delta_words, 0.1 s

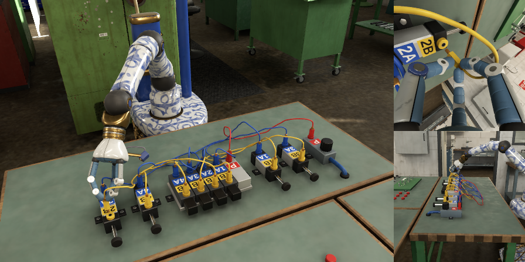R -257 586 631, -11 73 -68, -11 -69 -72, 10, tips 0 -18 146, 10 4 145, -9 4 145. Base. Camera 701, -2 53 85, 100 3 0

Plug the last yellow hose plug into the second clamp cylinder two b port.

R right 2 down 1 away 1 tipaway 0 close 10i492500497m508499497 B500500500
